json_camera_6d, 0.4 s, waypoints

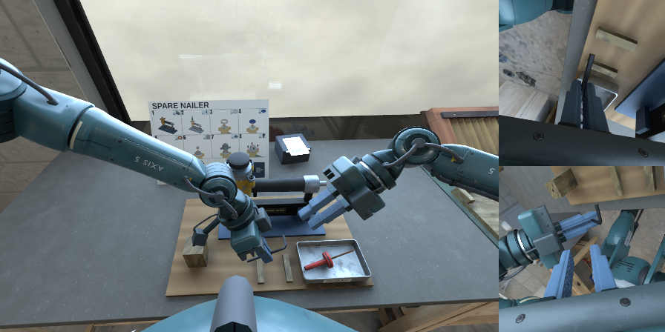R 118 100 409, -73 63 26, 68 66 33, 22. L 37 191 459, 44 77 47, -6 -49 87, 5. Base. Head -3 42. Camera 594, 0 -74 -67
{"right": {"position": [0.118, 0.100, 0.409], "rotation": [-0.033, -0.422, 0.906, 0.678, 0.656, 0.331], "gripper": 0.022}, "left": {"position": [0.037, 0.191, 0.459], "rotation": [-0.896, 0.411, 0.167, -0.064, -0.492, 0.868], "gripper": 0.005}, "base": [0.000, 0.000, 0.000], "head": [-0.052, 0.739]}

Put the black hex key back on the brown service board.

{"right": {"position": [0.159, 0.089, 0.400], "rotation": [-0.012, -0.510, 0.860, 0.850, 0.447, 0.278], "gripper": 0.022}, "left": {"position": [0.052, 0.238, 0.506], "rotation": [-0.994, 0.109, 0.015, -0.059, -0.647, 0.760], "gripper": 0.005}, "base": [-0.001, 0.000, 0.000], "head": [-0.052, 0.739]}
